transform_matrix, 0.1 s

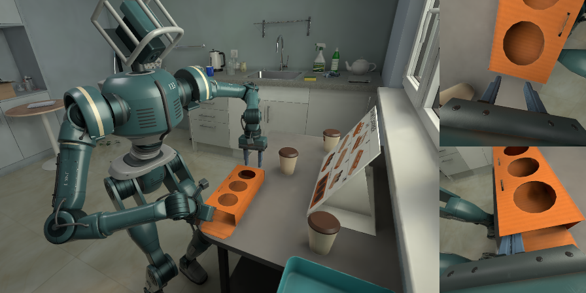R 340 -10 17, -18 71 -68, 96 26 2, 1. L 309 291 64, 4 -2 -100, -96 -29 -3, 48. Base. Camera 837 -448 589, -63 64 -44, 73 68 -5
right matrix: -0.190 0.965 -0.183 0.340 0.652 0.263 0.711 -0.010 0.734 0.016 -0.679 0.017; gripper: 0.001
left matrix: 0.284 -0.958 0.040 0.309 -0.958 -0.285 -0.017 0.291 0.028 -0.034 -0.999 0.064; gripper: 0.048
base: 0.000 0.000 0.000

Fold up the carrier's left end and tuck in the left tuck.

right matrix: -0.178 0.965 -0.194 0.339 0.656 0.263 0.707 -0.010 0.734 -0.001 -0.680 0.015; gripper: 0.024
left matrix: 0.266 -0.962 0.065 0.322 -0.954 -0.272 -0.125 0.279 0.138 -0.029 -0.990 0.071; gripper: 0.044
